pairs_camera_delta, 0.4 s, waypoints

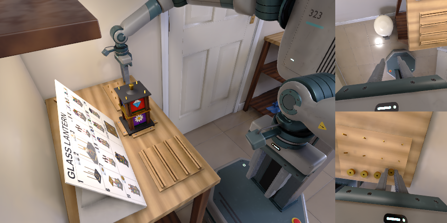R -228 -166 1108, 0 75 66, -51 -57 65, 22. L 226 172 486, 1 75 66, -50 -57 65, 46. Base. Camera 630, -1 -75 -66

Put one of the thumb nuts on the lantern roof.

R: position x=+3 y=-35 z=-56 rotation rx=+0.0 ry=+0.0 rz=+0.1 grip=-8 | L: position x=+0 y=+0 z=+0 | base forward=+0 left=+0 turn_left=+0.0
